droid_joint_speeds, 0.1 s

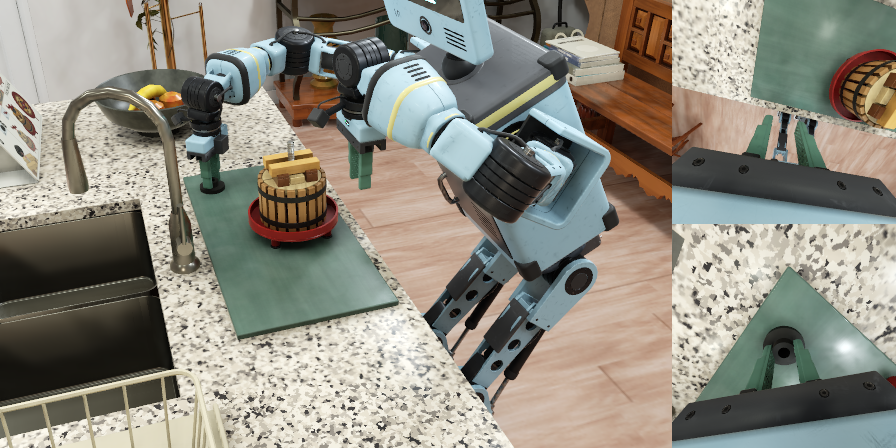R joints 130 33 -104 75 -79 86 -101, 610 -232 35, 0 0 -100, -62 -78 0, 27. L joints 147 47 -84 111 -60 107 -108, 408 210 226, -1 -1 -100, 4 -100 1, 32. Torso joints 390. Base. Camera 801 1272 814, -27 -81 -52, -95 31 0

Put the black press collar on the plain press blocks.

[0.12, 0.00, 0.06, -0.01, 0.06, 0.15, 0.00, 0.84, 0.00, 0.01, 0.00, 0.01, 0.00, 0.00, 0.00, 0.71, 0.000, 0.000, 0.000, 0.00]
